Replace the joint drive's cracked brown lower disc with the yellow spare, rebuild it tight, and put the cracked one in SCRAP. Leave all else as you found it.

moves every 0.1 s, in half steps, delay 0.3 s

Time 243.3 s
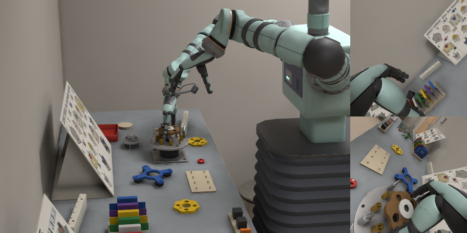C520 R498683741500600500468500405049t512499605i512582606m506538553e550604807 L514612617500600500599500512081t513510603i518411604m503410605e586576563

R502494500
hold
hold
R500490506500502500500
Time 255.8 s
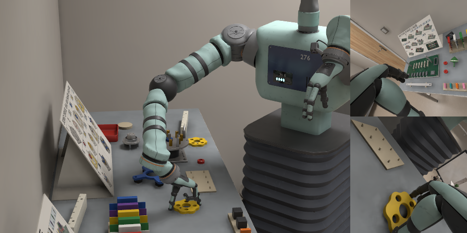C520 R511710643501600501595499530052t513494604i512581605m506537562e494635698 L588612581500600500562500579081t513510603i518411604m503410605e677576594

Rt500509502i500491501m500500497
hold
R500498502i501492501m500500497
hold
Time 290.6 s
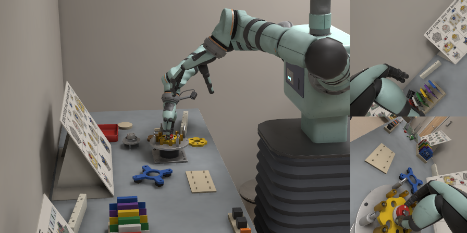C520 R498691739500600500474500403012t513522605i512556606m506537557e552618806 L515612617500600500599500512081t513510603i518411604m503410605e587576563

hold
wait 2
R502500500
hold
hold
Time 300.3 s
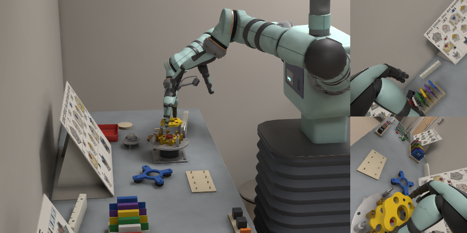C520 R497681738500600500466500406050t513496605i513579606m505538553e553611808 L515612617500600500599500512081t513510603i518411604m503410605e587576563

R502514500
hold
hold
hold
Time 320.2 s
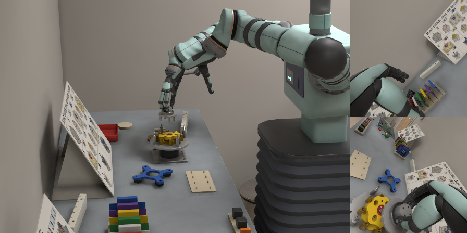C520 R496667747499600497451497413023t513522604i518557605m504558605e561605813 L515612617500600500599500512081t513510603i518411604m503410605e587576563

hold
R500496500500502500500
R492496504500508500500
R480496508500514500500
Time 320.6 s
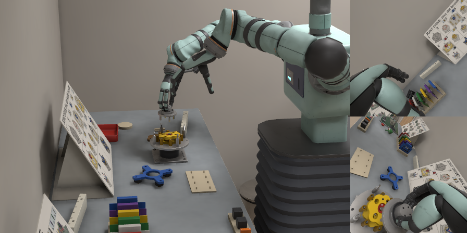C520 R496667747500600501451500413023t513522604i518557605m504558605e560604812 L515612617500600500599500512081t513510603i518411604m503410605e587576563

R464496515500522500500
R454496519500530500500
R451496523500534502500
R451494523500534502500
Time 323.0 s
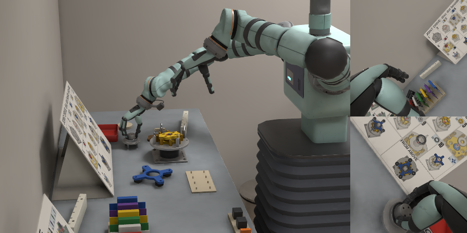C520 R462700762500600500404500472023t513522604i518557605m503557605e545626797 L515612617500600500599500512081t513510603i518411604m503410605e587576563

Rt500499500i500501500m500501500
Rt500499500i500501500m500501500
Rt500498500i500502500m500502500
Rt500498500i500502500m500503500
Rt500494500i500506500m500506500
Rt500492500i500508500m501508500
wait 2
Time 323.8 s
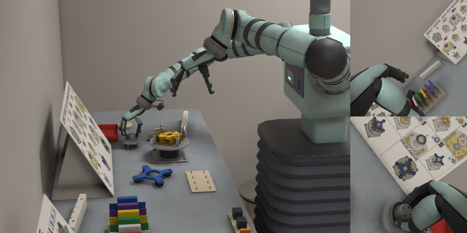C520 R462701762500600500404500472031t513518604i518561606m502562606e545626797 L515612617500600500599500512081t513510603i518411604m503410605e587576563

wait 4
R502494500
R502488500
R504478498
R504466498
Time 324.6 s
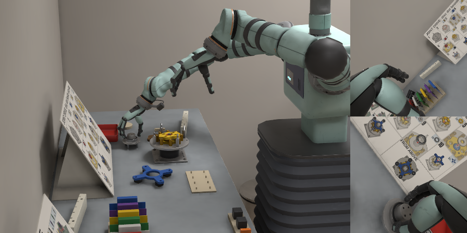C520 R462700762500600500404500472044t513511604i518567606m503568606e545626797 L515612617500600500599500512081t513510603i518411604m503410605e587576563

R502460500
R502466500
R502476500
hold
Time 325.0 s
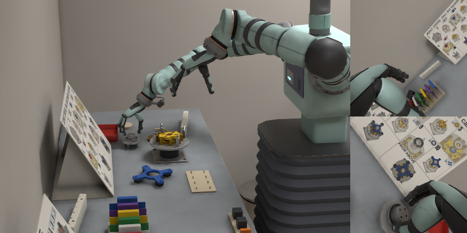C520 R462694762499600500404499472044t513511604i518567606m503568606e546622799 L515612617500600500599500512081t513510603i518411604m503410605e587576563

R502494500
hold
hold
Rt500499500i499502500m500499499
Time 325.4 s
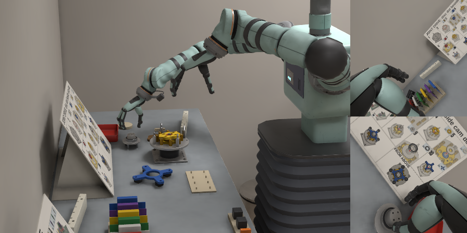C520 R462692762500600500404500472044t513511604i518567606m503568606e546621799 L515612617500600500599500512081t513510603i518411604m503410605e587576563

Rt500495501i498507501m500489495
Rt500487501i497514500m501475482
Rt500482499i496518498m501472467
Rt500484498i496514498m501481465
Ri498508498m500493480
Rm501498492
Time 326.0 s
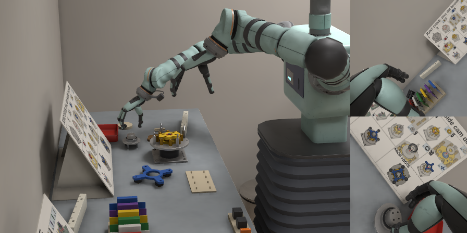C520 R462692762500600500404500472049t513502605i516578606m504549594e546621799 L515612617500600500599500512081t513510603i518411604m503410605e587576563

Rm501500496
Rm501500496
R508494496500496500500t500501501i499501500
R518488490498486500500m500500499
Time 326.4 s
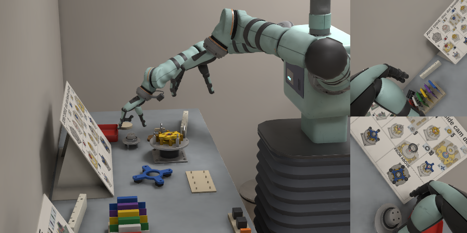C520 R462692762500600500404500472059t513490603i513587605m505536566e546621799 L515612617500600500599500512081t513510603i518411604m503410605e587576563

R532478483496474500500i500501500
R545470473494462500500
R561462465490448500500
R573454456488436498500
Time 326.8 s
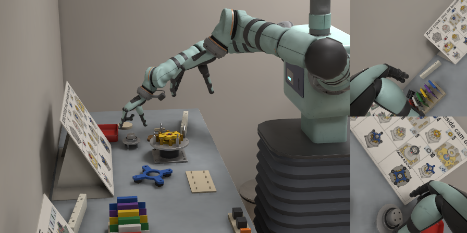C520 R464690760500600499407499464059t513490604i512587604m506536563e548619801 L515612617500600500599500512081t513510603i518411604m503410605e587576563

R579454452488430496500
R583462448488426494500
R579474450488428494500
R569486456490438494500
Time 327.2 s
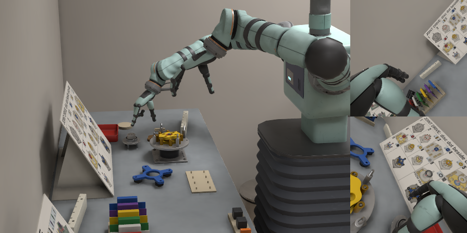C520 R478682752501600493429496430058t513491604i513587605m506536563e553616807 L515612617500600500599500512081t513510603i518411604m503410605e587576563

R551498467492454494500
R530510481496472494500
R516512490498486496500e490508490
hold
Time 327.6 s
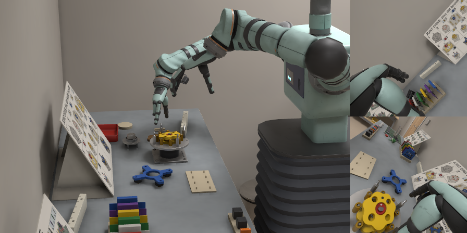C520 R493678742509599489470492405058t513491604i513587605m506536563e554620806 L515612617500600500599500512081t513510603i518411604m503410605e587576563

hold
hold
R504506500
R504518498
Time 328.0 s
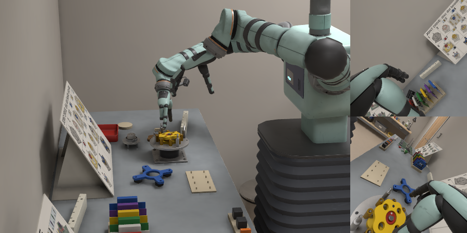C520 R496680740512599488478491403058t513491604i513587605m506536563e553621806 L515612617500600500599500512081t513510603i518411604m503410605e587576563

R506528496
R506532496498500500500
R506526498
R506520498
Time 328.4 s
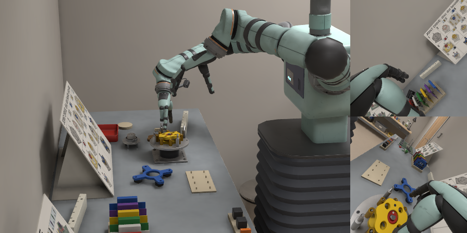C520 R496683739512599488478491403058t513491604i513587605m506536563e553623805 L515612617500600500599500512081t513510603i518411604m503410605e587576563

R504514496
R504512498
hold
R502500500
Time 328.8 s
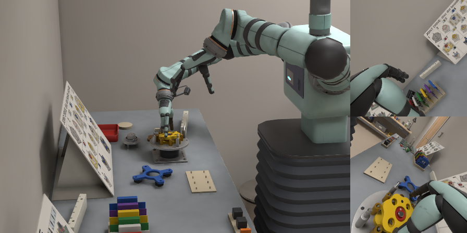C520 R497689739512598487479490403058t513491604i513587605m506536563e553627804 L515612617500600500599500512081t513510603i518411604m503410605e587576563

hold
hold
Rt500506501i500497501
Rt500508501i500495501
Ri500495500
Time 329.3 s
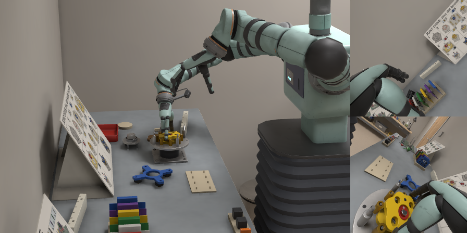C520 R497691739512598487478490403058t513491604i513587605m506536563e553627804 L515612617500600500599500512081t513510603i518411604m503410605e587576563

Rt500505500i500496500
Rt500503501i500499501
Rt500507501i500494502m500500498
Rt500508501i500492502m500500497
Rt500507501
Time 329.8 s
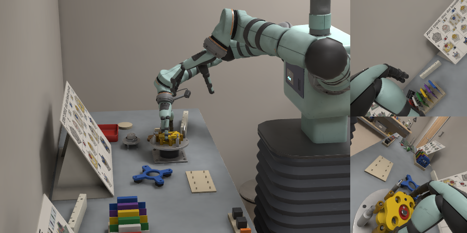C520 R497691739512598487478490403049t513497604i513582605m506536563e553627804 L515612617500600500599500512081t513510603i518411604m503410605e587576563

Ri500494501m500500497
Rt500508501m500500497
hold
R502498500500502500500m500500497
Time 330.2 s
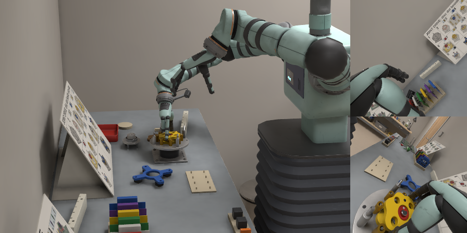C520 R497691738512598487478490403049t513497605i513581606m506536559e553627804 L515612617500600500599500512081t513510603i518411604m503410605e587576563

R502496500500504500500
R502496502500508500500
R502496502500510502500t499509501m500500498
R502496500500510502500
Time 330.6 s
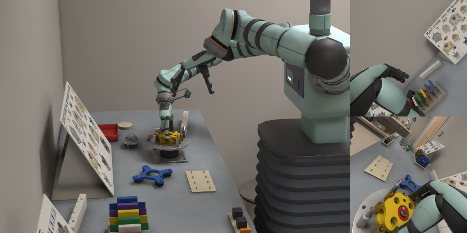C520 R497691738512598487477490403049t513497605i513580606m506536556e553627804 L515612617500600500599500512081t513510603i518411604m503410605e587576563

R502496500502508502500
R502496500504506502500m500501499
R504496500506504504500
R504496498506502506500
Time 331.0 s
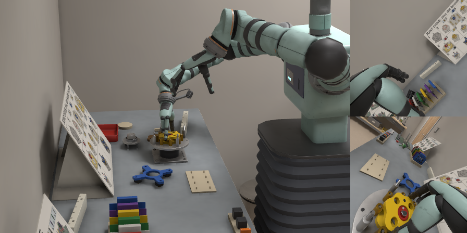C520 R497691738510599487470491405049t513497605i513580606m506536554e555626805 L515612617500600500599500512081t513510603i518411604m503410605e587576563

R504496498508500506500
R504496500510500506500
R504496498508500506500
R504498498508500506500
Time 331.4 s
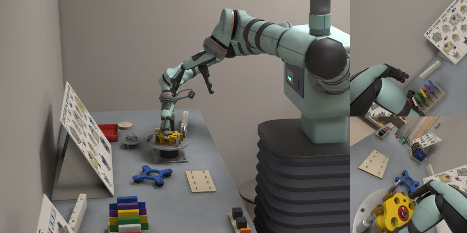C520 R497691738506599492469494405050t512497604i513580606m506537553e554624806 L515612617500600500599500512081t513510603i518411604m503410605e587576563

R504498500508500508500
R502498500508500506500
hold
R502496500502500502500
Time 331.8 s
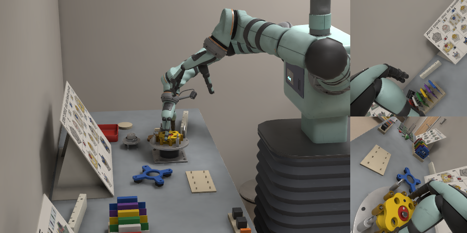C520 R498691738501600499469499405049t512497604i513580606m506537553e554622806 L515612617500600500599500512081t513510603i518411604m503410605e587576563

hold
hold
R502498500498500498500
R502498502496500498500t501509502i499496501
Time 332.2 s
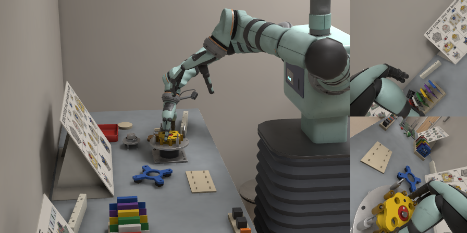C520 R498691738500600501469501405049t512497604i513580606m506537553e554622806 L515612617500600500599500512081t513510603i518411604m503410605e587576563

R502498502494500500500
R502498502494500500500
hold
hold
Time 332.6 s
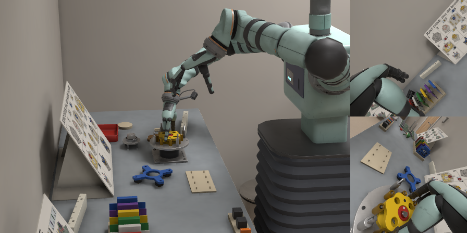C520 R498691738501600498469499405049t513497605i512581606m506537553e554622806 L515612617500600500599500512081t513510603i518411604m503410605e587576563

hold
Rt500504501i500497501
Rt500499500i500499500
Ri500501500
Rt500499500i500502499
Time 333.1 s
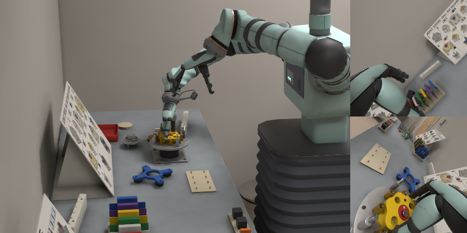C520 R498691738501600497469497405050t513497605i512582606m506537553e555623806 L515612617500600500599500512081t513510603i518411604m503410605e587576563

R502496500i500503499
hold
hold
Ri500504499
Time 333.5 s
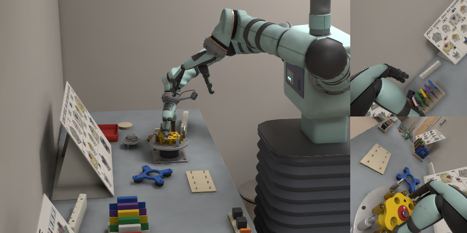C520 R498691738501600497469497405052t513495605i512582606m506537553e555623806 L515612617500600500599500512081t513510603i518411604m503410605e587576563

hold
Ri500503499
Ri500499500
hold
hold
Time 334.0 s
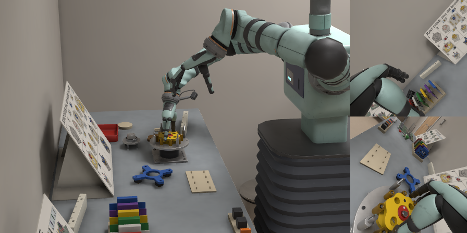C520 R498691738501600497469497405053t513495605i512585605m506537553e555623806 L515612617500600500599500512081t513510603i518411604m503410605e587576563

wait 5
R502490500
R502480500
R502466500502500500500t500498500i500502500m500499503
R504454498504500502500t499497499i500503499m500500505
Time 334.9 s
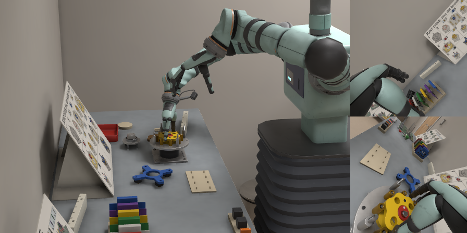C520 R498690738501600497469497405052t513495605i512583605m506537553e555622807 L515612617500600500599500512081t513510603i518411604m503410605e587576563

R504454498504500502500t500497499m500499506
R502464500m500500505e494474500
R502476500502500500500i501502500m500500504
Rt500499500
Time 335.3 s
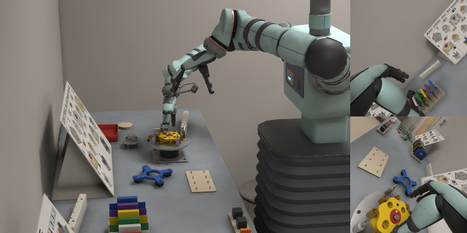C520 R498681738500600500469499405056t513493604i512586605m506536559e555617808 L515612617500600500599500512081t513510603i518411604m503410605e587576563

hold
hold
hold
Rm500500501
Rt500499500i501500500m499501510
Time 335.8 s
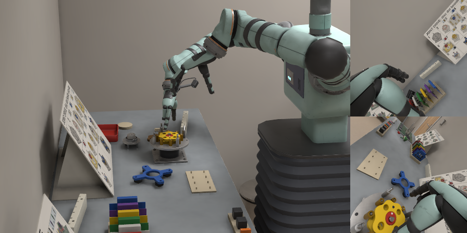C520 R498680738500600500469500405058t513491604i513588604m506537562e554614808 L515612617500600500599500512081t513510603i518411604m503410605e587576563

Ri503501500m498508527
Rt500498499i504502499m498531539
Rm499550531
Rm500539515
Rm500524502
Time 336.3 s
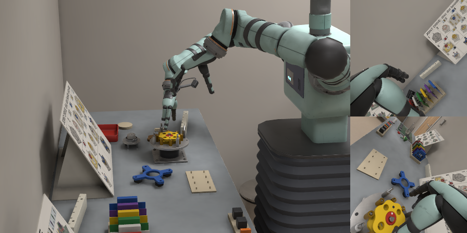C520 R498680738500600500469500405064t513491604i516589604m504545590e554614808 L515612617500600500599500512081t513510603i518411604m503410605e587576563

Rm500510499
Rm500506500
hold
hold
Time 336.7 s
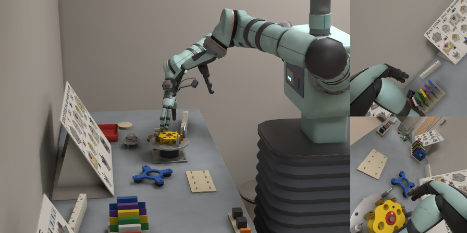C520 R498680738500600500469500405081t513489603i517586605m503587605e554614808 L515612617500600500599500512081t513510603i518411604m503410605e587576563

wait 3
R494490504500506500500t500510502i501497500m500495500
R482484510500514500500t500516502i501491500m500490500
R465488523500528500500t500516501i500491500m500489500
R445496535500542500500t500512500i500494499m500489500
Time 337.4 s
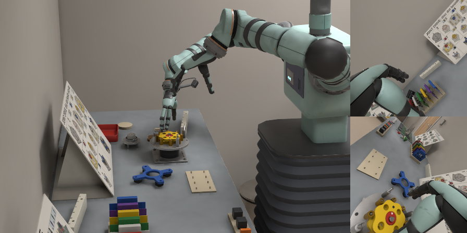C520 R496679739500600500466500406078t513494604i518583606m503587605e554614808 L515612617500600500599500512081t513510603i518411604m503410605e587576563

R429506548500556502500t500504500i500493499m500488500
R419514554500564502500t500503500i500501500m500496500
R417526554500566502500t501518498i500491500m500496500
R419534552500562502500t500502500i500498500m500498500
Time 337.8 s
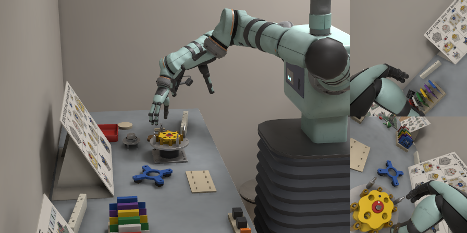C520 R485679746500600500440500420054t513508605i518574606m503574606e554613808 L515612617500600500599500512081t513510603i518411604m503410605e587576563

R431532546502556502500t500499500i500497500m500495500
R445528537502546502500i500499500
R461518527502532502500
R476510517502520502500
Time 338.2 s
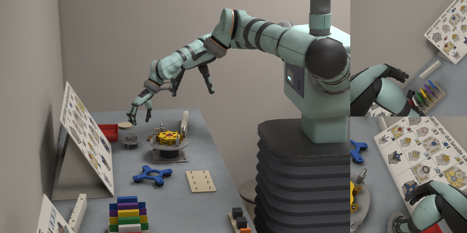C520 R467687759501600500409501459044t513512605i518570606m503569606e549617803 L515612617500600500599500512081t513510603i518411604m503410605e587576563

R490504508500510502500
R498498502500504502500
hold
hold
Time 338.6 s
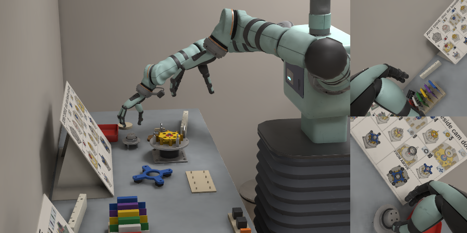C520 R462689762501600500404500471044t513511605i518568606m503567606e546620800 L515612617500600500599500512081t513510603i518411604m503410605e587576563

R502508498
R502518498
R502528500
R502534500
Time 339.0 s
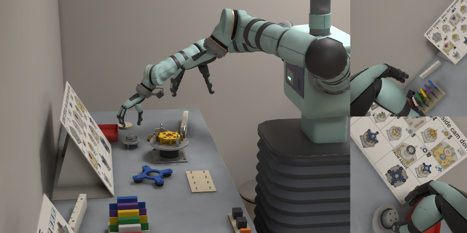C520 R462690762500600500404500471044t513511605i518568606m503567606e546620799 L515612617500600500599500512081t513510603i518411604m503410605e587576563

R504530500
R504522500
R502516500
R502512500
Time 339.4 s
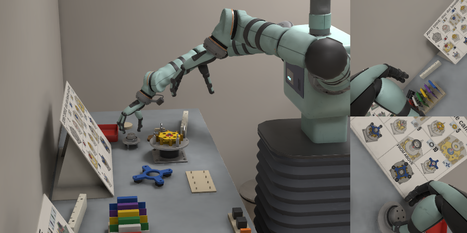C520 R462697762500600500404500471044t513511605i518568606m503567606e545624798 L515612617500600500599500512081t513510603i518411604m503410605e587576563

R502506500
hold
hold
hold
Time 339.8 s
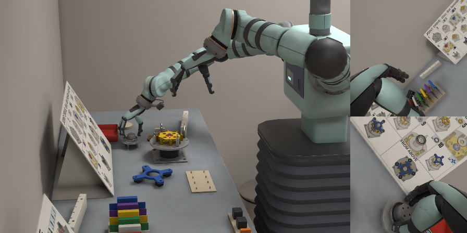C520 R462701762500600500404500471044t513511605i518568606m503567606e545626797 L515612617500600500599500512081t513510603i518411604m503410605e587576563

Rt500505500i500495500m500494500
Rt500511500i500489500m500488500
Rt500509500m500492500
Rt500505499i500496499m500498499
Rt500509498i500495498m500497498
Rt501513497i500492498m500496499
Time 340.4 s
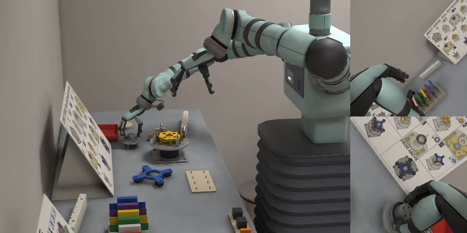C520 R462701762500600500404500471030t513518605i518561606m503559606e545627797 L515612617500600500599500512081t513510603i518411604m503410605e587576563

Rt500508498i500496499m500497499
Ri500495499m500496499
Rt500508498
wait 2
R502490500t501509498i499494499
R502482500t501510498
R504466500m500496499
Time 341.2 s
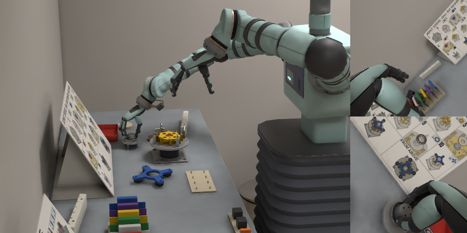C520 R462701762500600500404500471024t513521604i518557605m503558605e545627797 L515612617500600500599500512081t513510603i518411604m503410605e587576563

R504454500t501511498m500495499
R502456498t501512497i500492498
R502464498
R502478498
